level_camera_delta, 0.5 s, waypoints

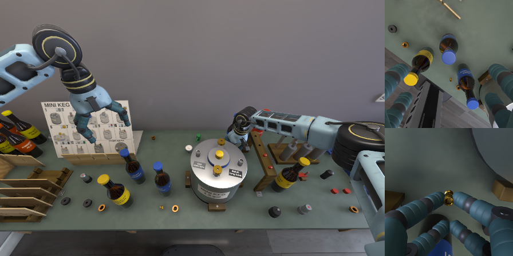R 208 572 424, -3 100 5, -98 -2 -19, 6, tips 19 -11 131, 19 11 131, -19 7 131, -19 -5 131. L -259 297 298, 0 100 0, 75 0 66, 86, tips 19 51 131, 19 -51 131, -19 -51 131, -19 51 131. Base. Head 0 45. Camera 1369, 0 71 70, 100 0 0

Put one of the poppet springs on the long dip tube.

R499348488499475499494t500504498i500492497m500494497r500505498 L500500500500500500500t500501500i500500500m500501501r500499500 B500500500
